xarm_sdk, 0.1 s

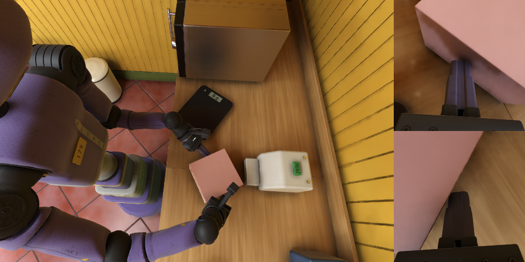R 478 -105 59, 36 46 -81, 88 -46 12, 0. L 413 51 50, 68 -44 -58, -51 -86 6, 0. Camera 380 -143 748, -1 38 -93, 100 6 2
right.set_servo_cartesian([477.9, -105.2, 58.8, 171.5, -34.8, 67.1])
right.set_gripper_position(0)
left.set_servo_cartesian([413.5, 51.4, 50.5, 174.4, -54.4, -26.1])
left.set_gripper_position(0)

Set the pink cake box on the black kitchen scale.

right.set_servo_cartesian([476.5, -102.1, 63.7, 171.8, -35.0, 67.1])
right.set_gripper_position(9)
left.set_servo_cartesian([414.9, 47.9, 56.6, 174.3, -54.5, -26.1])
left.set_gripper_position(6)
